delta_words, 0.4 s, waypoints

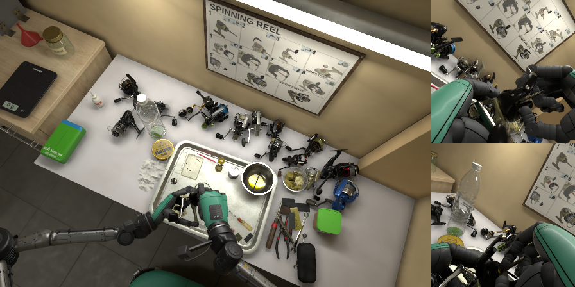R -46 840 151, -31 88 36, -3 -39 92, 2, tips 17 33 105, 19 57 108, 6 44 69, -10 40 62, -21 40 56. L -53 867 124, 99 5 -15, -15 1 -99, 76, tips 14 -1 125, 23 -94 125, 5 -89 125, -10 -43 55, -22 -42 51. Base. Camera 1039, 0 93 36, 100 0 0

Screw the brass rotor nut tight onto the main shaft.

R left 1 down 1 away 4 ccw 2 close 2t501502501i499501500m500500506r500500505l500499504 L up 1 tipaway 0 close 15t505461497i498528500m500509500r500500501l500500500 B500500500
